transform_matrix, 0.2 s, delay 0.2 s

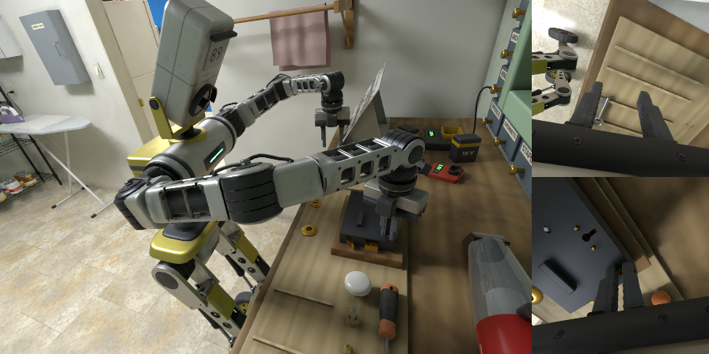R 553 -75 82, 0 0 -100, 89 -46 0, 8. L 384 314 111, 0 0 -100, 100 10 0, 45. Base. Camera 491 -573 539, -33 79 -52, 94 31 -14
right matrix: 0.463 0.887 -0.002 0.553 0.887 -0.463 0.001 -0.075 0.000 -0.002 -1.000 0.082; gripper: 0.008
left matrix: -0.096 0.995 0.002 0.384 0.995 0.096 -0.002 0.314 -0.002 0.002 -1.000 0.111; gripper: 0.045
base: 0.000 0.000 0.000

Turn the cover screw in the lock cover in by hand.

right matrix: 0.285 0.959 -0.001 0.552 0.959 -0.285 -0.002 -0.076 -0.002 -0.001 -1.000 0.082; gripper: 0.022
left matrix: -0.096 0.995 0.002 0.384 0.995 0.096 -0.001 0.314 -0.002 0.001 -1.000 0.111
